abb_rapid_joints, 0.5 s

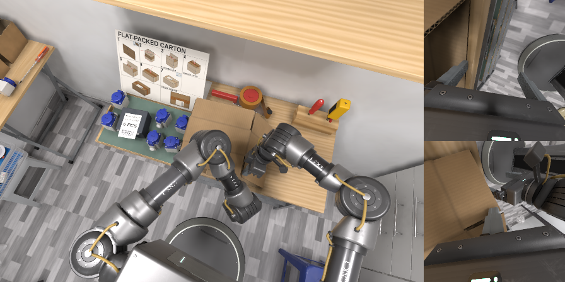R joints 98 2 -108 81 -66 34 73, 469 13 150, -38 19 -91, -92 -19 34, 0. L joints 87 -13 -125 109 -69 -28 -45, 390 1 -5, 31 1 -95, -93 -19 -30, 110. Torso joints 764. Base. Camera 240 53 1046, 30 14 -94, 44 -90 1
T_ROB_R: MoveAbsJ [97.8,2.3,-107.7,80.8,-66.2,34.3,72.7], vmax, fine, tool0;
T_ROB_R: g_MoveTo 0.0;
T_ROB_L: MoveAbsJ [87.1,-13.3,-124.6,109.4,-69.2,-28.2,-45.2], vmax, fine, tool0;
T_ROB_L: g_MoveTo 110.0;
Set_torso [763.7];
Set_base [0.0,0.0,0.0];

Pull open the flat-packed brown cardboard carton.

T_ROB_R: MoveAbsJ [105.0,10.8,-111.5,87.2,-69.7,36.9,67.1], vmax, fine, tool0;
T_ROB_L: MoveAbsJ [87.6,-12.9,-123.6,110.9,-69.2,-26.9,-44.6], vmax, fine, tool0;
